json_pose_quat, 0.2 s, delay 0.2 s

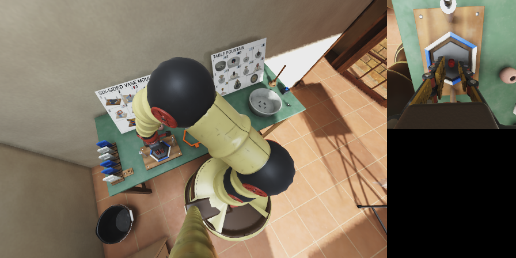R 331 307 70, 1 1 -100, 99 16 1, 28. Camera 35 181 903, 40 -11 -91, -26 -97 0
{"arm": {"position": [0.331, 0.307, 0.070], "rotation": [0.002, 0.648, 0.762, 0.006], "gripper": 0.028}}

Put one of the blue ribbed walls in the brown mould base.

{"arm": {"position": [0.324, 0.340, 0.155], "rotation": [0.001, 0.646, 0.763, 0.007], "gripper": 0.023}}
